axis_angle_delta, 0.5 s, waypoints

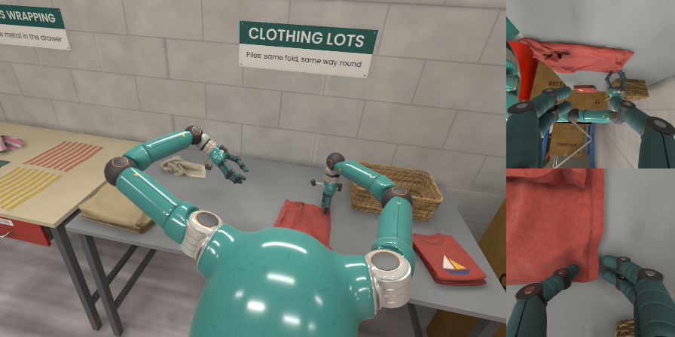R 634 -98 18, -1 0 -100, 100 2 -1, 31, tips 0 -24 145, 12 24 147, -12 24 146. L 472 239 219, 4 -82 -58, 100 6 0, 52, tips 0 35 145, 12 -34 147, -12 -34 147. Base. Camera -443 -35 828, 83 21 -52, 27 -96 4

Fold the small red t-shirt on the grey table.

right position: 0.0 0.0 -0.3; rotation: -0.30 -0.95 -0.05 0.2; gripper: 1.7; thumb: 0.0 0.7 0.0; index: 0.0 -0.9 0.0; middle: 0.0 -0.8 0.0
left position: 0.0 0.0 0.0; gripper: 5.3; thumb: 0.0 0.1 0.0; index: 0.0 0.0 0.0; middle: 0.0 -0.1 0.0
base: 0.0 0.0 0.0
